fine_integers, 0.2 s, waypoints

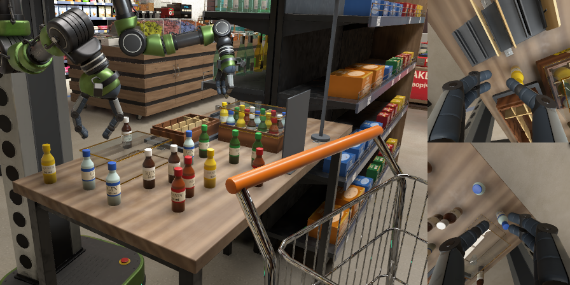R 422 -322 1004, -12 -10 -99, -76 -63 16, 32, tips 0 -25 146, 12 24 147, -12 24 147. L 479 403 975, -10 9 -99, 72 -68 -13, 25, tips 0 22 145, 12 -21 147, -12 -21 146. Base. Camera 1004 -1033 1283, -35 88 -32, 93 37 3
42239,-32230,100410,27127,-12736,-920,3190,0,-2507,14577,1151,2393,14661,-1152,2393,14660,47868,40299,97485,-27683,-11975,803,2531,0,2165,14508,1151,-2057,14676,-1151,-2094,14644,0,0,0

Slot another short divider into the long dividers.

42233,-32243,100408,27123,-12733,-920,3245,0,-2530,14583,1151,2445,14650,-1152,2445,14650,48718,43576,97207,-26403,-14728,875,2584,0,2173,14504,1152,-2129,14683,-1151,-2106,14639,-3,7,-1
